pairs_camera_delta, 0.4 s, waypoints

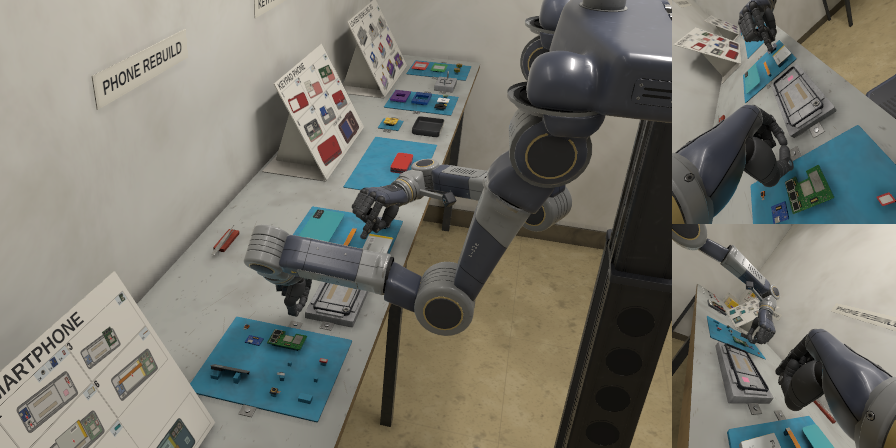R 61 21 1497, -53 84 -12, -46 -41 -79, 0, tips 21 44 80, 17 47 124, 6 43 74, -10 41 66, -22 39 60. L -71 165 1337, -2 85 52, -28 49 -82, 0, tips 17 -37 106, 19 -52 108, 6 -44 74, -10 -41 66, -21 -39 59. Base. Camera 849, 2 -87 -49

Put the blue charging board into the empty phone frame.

R: position x=+1 y=-1 z=+0 thumb thumb_x=+0 thumb_y=+0 thumb_z=+1 index index_x=+0 index_y=+1 index_z=+0 middle middle_x=+0 middle_y=+0 middle_z=+0 ring ring_x=+0 ring_y=-1 ring_z=+1 little little_x=+0 little_y=+0 little_z=+0 | L: position x=-58 y=+8 z=-37 rotation rx=+0.1 ry=+1.5 rz=+0.3 grip=+16 thumb thumb_x=+0 thumb_y=+12 thumb_z=+0 index index_x=-2 index_y=-16 index_z=+0 middle middle_x=+0 middle_y=+0 middle_z=+0 ring ring_x=+0 ring_y=+0 ring_z=+0 little little_x=+0 little_y=+0 little_z=+0 | base forward=+0 left=+0 turn_left=+0.0
